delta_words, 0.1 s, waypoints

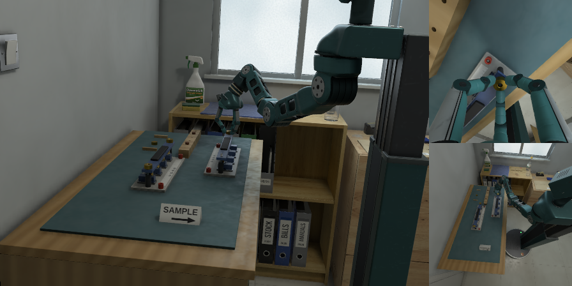R 83 462 1828, 0 100 -1, 100 0 3, 20, tips 0 -19 152, 16 9 151, -16 9 152. Base. Camera 1409, 1 27 96, 100 -5 0

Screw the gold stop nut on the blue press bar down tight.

R up 1 cw 36 close 14t500509496i491495495m510493494
